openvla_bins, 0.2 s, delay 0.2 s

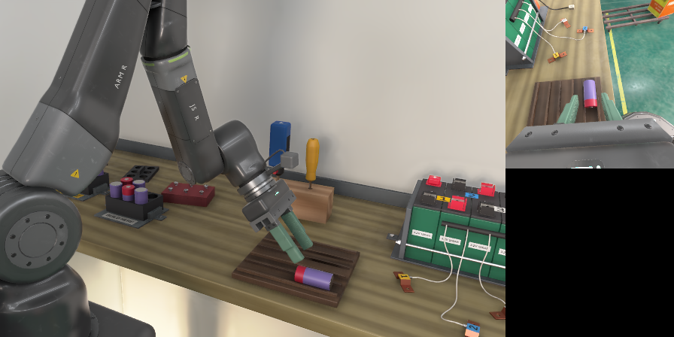R 86 143 801, 57 82 1, -41 29 -86, 43. Base. Camera 477, 4 -94 -33

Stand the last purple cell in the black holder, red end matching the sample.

128 139 132 127 128 128 99 128 128 128
